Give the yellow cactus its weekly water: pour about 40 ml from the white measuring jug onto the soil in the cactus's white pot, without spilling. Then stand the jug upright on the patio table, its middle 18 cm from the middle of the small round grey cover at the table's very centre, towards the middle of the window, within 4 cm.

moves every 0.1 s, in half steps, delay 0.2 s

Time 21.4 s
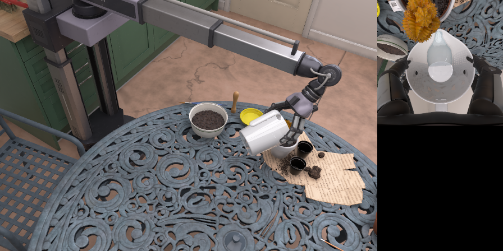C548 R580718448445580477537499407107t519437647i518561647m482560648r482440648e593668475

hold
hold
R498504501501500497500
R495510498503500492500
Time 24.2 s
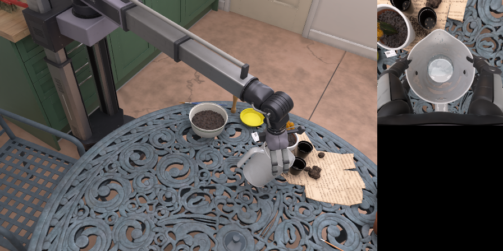C548 R577728423522597501509499400107t519438647i518561647m482560648r482440648e546668440

R492468431499512465500
R492470440500512471500
R492474449498510477500
R494480463499506483500
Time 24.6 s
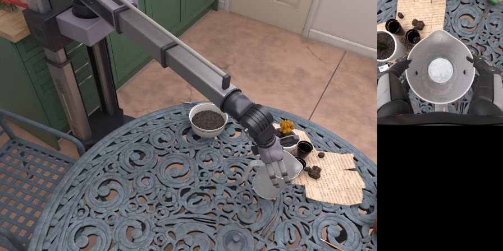C548 R577722408548588499499500400107t519438647i518561647m482560647r482440647e531668428

R496486478499504489500
R497494488
hold
Rt499529503i501453498m501455497r501541498
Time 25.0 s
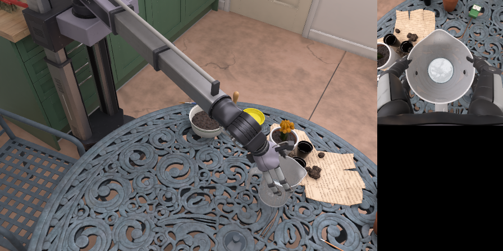C548 R576717399559580496493500400107t519438647i518561647m482560647r482440647e524668422

Ri501453498m501455497r501540498
Ri501453498m501455497r501540498
R500498500
hold
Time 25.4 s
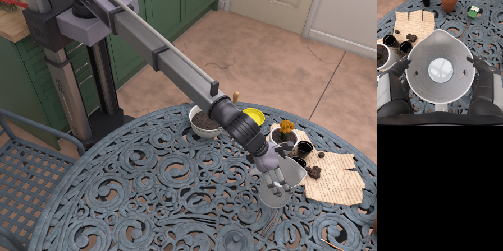C548 R576717399560580495493500400107t519438647i518561647m482560647r482440648e524668421

Rt499530502i501453498m501455497r501540498
R498498501500500500500i501453498m501455497r501540498
Ri501453498m501455497r501540498
Ri501453498m501455497r501540498
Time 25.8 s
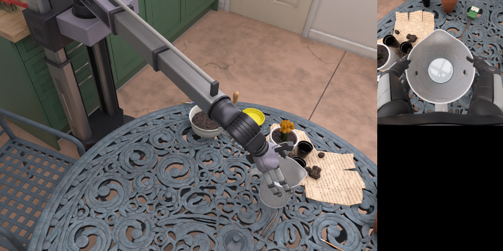C548 R576717398560580495493500400107t519438647i518561647m482560647r482440647e524668421

R500506500500500500500i501453498m501455497r501540498e500508500
R500518500i501453498m501455497r501540498e500522500
R500536500i501453498m501455497r501540498e502534499
R500548500i501453498m501455497r501540498e504542498
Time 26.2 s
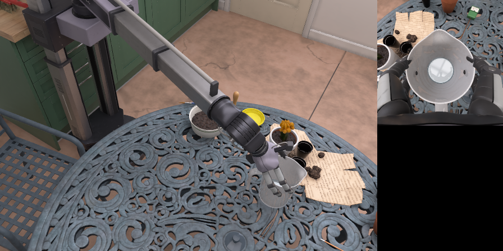C548 R576717399560580495493500400107t519438647i518561647m482560647r482440648e524668421

R500556500i501453498m501455497r501540498e506544499
R498552501i501453498m501455497r501540498e504542500
R498550501i501453498m501455497r501540498e502544499
R498550501i501453498m501455497r501540498e500544500
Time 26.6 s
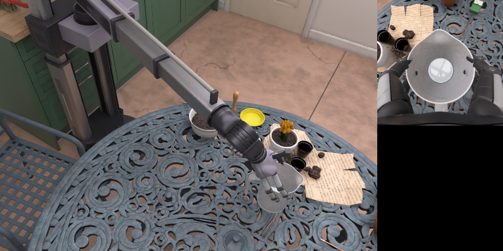C548 R576725398559580495493500400107t519438647i518561647m482560647r482440648e525677421

R500544500i501453498m501455497r501540498e497544499
R500532500i501453498m501455497r501540498e494538501
Ri501453498m501455497r501540498e496518500
Ri501453498m501455497r501540498
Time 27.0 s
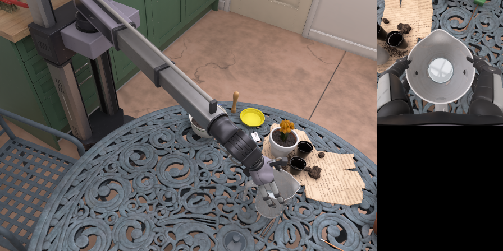C548 R576737399559580495493500400107t519438647i518561647m482560647r482440648e524687421

Ri501453498m501455497r501540498
Ri501453498m501454497r501540498
Ri501453498m501455497r501540498
R500500500500500500500i501453498m501455497r501540498
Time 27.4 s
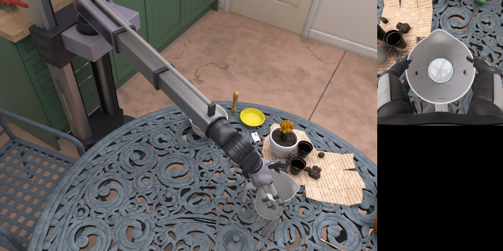C548 R576738399560580495493500400107t519438647i518561647m482560647r482440647e524689421

Ri501453498m501455497r501540498
Ri501453498m501455497r501540498
Ri501453498m501455497r501540498
Ri501453498m501455497r501540498
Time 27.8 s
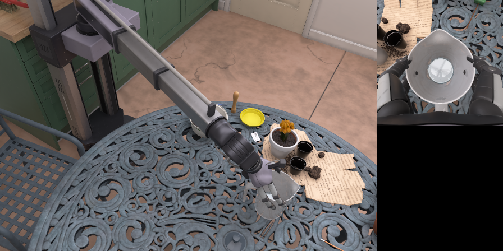C548 R576738399561579495493500400107t519438647i518561647m482560647r482440647e523689421

R500502500t499516502i501473502m501474501r501522501
Rt500501501i500497501m500498501r500502501
Rt500499500i500501500m500501500r500499500
Rt500499500i500501500m500501500r500499500
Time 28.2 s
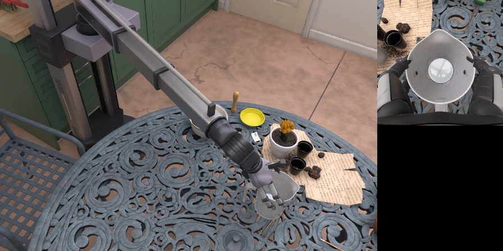C548 R576738399560580495493500400107t519438647i518561647m482561647r482440647e524689421

Rt500500501i500501500m500501500r500498500
Rt500499501i500501501m500502501
Rt500496501i500508501m500508500r500491500
Rt500492500i500511500m500510500r500490500
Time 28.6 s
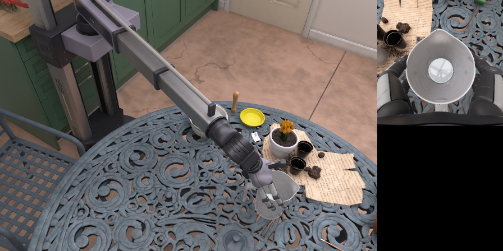C548 R576738399560580495493500400114t519434647i518564647m482563647r482438647e524689421

Rt499492498i500510499
Rt499494498i500503499r500496499
Rt500499499i500499500
Rt500501500
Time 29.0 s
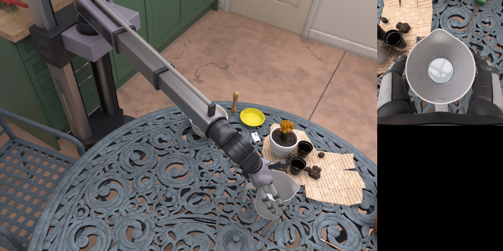C548 R576738399560580496493500400126t519426647i518575647m482574647r482427647e524689421

Rt500502501i500499500m500500499
hold
hold
R502498499
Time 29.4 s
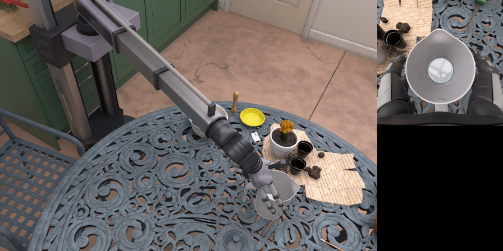C548 R576738399560580495493500400126t518425646i518574647m482574647r482426646e524689421

R502492499e500492500
R500480500e500478500
R498464501e498466501
R500452500e496458500
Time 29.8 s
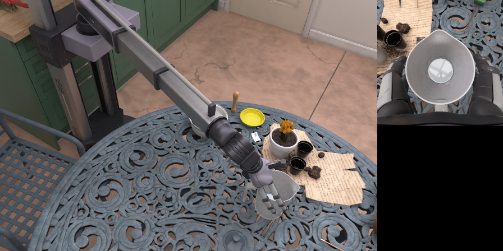C548 R576738398560580495493500400126t518426647i518574647m482574646r482426646e524689421

R500442500e494454501
R500444500e494456501
R500446500e496456502
R500450500e500458500
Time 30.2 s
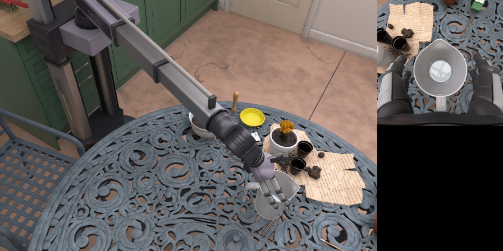C548 R576728398561579495493500400126t518426647i518574647m482574646r482426646e523680421

R500450500e500456500
R500450500e500458500
R500450500e500458500
R500452500e502456499
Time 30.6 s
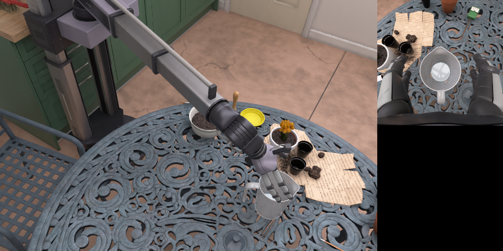C548 R576718398562579495493500400126t518426647i518574647m482574646r482426646e523670421

R500462500e506458499
R501478502e506474499
hold
hold
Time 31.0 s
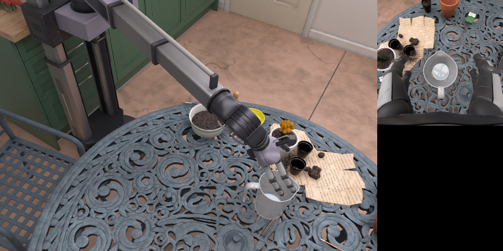C548 R576709398561579495493500400126t518426647i518574647m482574646r482426646e523660421

hold
hold
hold
hold
